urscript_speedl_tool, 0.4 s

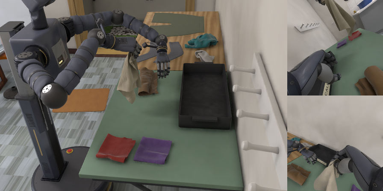R -86 621 1310, 21 84 51, 97 -26 3, 0, tips 11 52 119, 23 55 125, 3 58 125, -12 51 122, -27 53 109. L 41 886 1538, -4 93 -37, -2 37 93, 34, tips 15 -23 125, 21 -72 126, 4 -72 126, -13 -72 122, -27 -74 109. Base. Camera 1019, -3 55 83, 100 6 0

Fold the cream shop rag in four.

speedl(in_tool([0.000, 0.000, 0.000, 0.00, 0.00, 0.00]), a=5) # right
rq_move(255) # right
set_thumb([0.000, 0.000, 0.000]) # right
set_index([0.000, 0.000, 0.000]) # right
set_middle([0.000, 0.000, 0.000]) # right
set_ring([0.000, 0.000, 0.000]) # right
set_little([0.000, 0.000, 0.000]) # right
speedl(in_tool([0.000, 0.000, 0.000, 0.00, 0.00, 0.00]), a=5) # left
rq_move(164) # left
set_thumb([0.000, 0.000, 0.000]) # left
set_index([0.000, 0.000, 0.000]) # left
set_middle([0.000, 0.000, 0.000]) # left
set_ring([0.000, 0.000, 0.000]) # left
set_little([0.000, 0.000, 0.000]) # left
set_base([0.000, 0.000, 0.000])
